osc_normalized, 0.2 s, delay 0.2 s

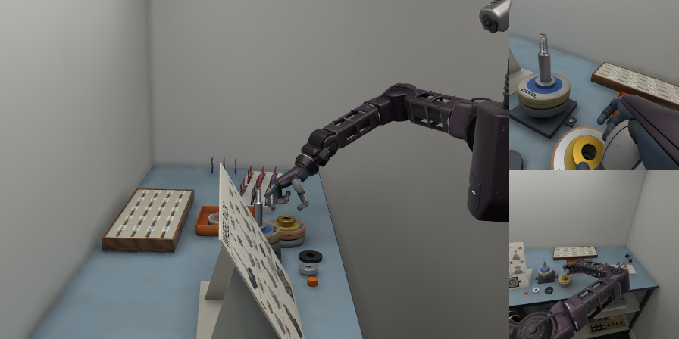R 526 -165 983, -8 46 -88, 99 16 -1, 35, tips 13 6 94, 13 72 94, 5 36 62, -8 34 55, -18 33 50. Base. Camera 385 1322 1492, 14 -95 -26, -99 -15 2

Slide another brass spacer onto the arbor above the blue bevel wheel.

[-0.004, -0.001, -0.084, 0.000, 0.000, 0.000, 0.12, 0.000, 0.000, 0.000, 0.000, 0.000, 0.000, 0.000, 0.000, 0.000, 0.000, 0.000, 0.000, 0.000, 0.000, 0.000, 0.000, 0.000, 0.000]
